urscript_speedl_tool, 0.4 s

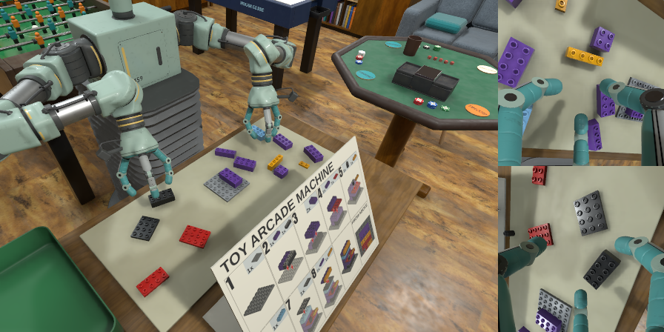R -217 568 503, 25 86 -46, -40 52 76, 88, tips 0 -52 147, 45 26 147, -45 25 147. L 76 565 730, 12 92 -36, 16 -38 -91, 50, tips 0 33 147, 29 -17 146, -28 -16 146. Base. Camera 656, 3 69 72, 100 -5 0

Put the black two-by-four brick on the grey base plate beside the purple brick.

speedl(in_tool([0.000, 0.000, 0.000, 0.00, 0.00, 0.00]), a=5) # right
rq_move(98) # right
set_thumb([0.000, 0.000, 0.000]) # right
set_index([0.000, 0.000, 0.000]) # right
set_middle([0.000, 0.000, 0.000]) # right
speedl(in_tool([0.112, -0.046, -0.018, -0.22, 0.23, -0.60]), a=5) # left
rq_move(165) # left
set_thumb([0.000, 0.000, 0.000]) # left
set_index([0.000, 0.000, 0.000]) # left
set_middle([0.000, 0.000, 0.000]) # left
set_base([0.000, 0.000, 0.000])
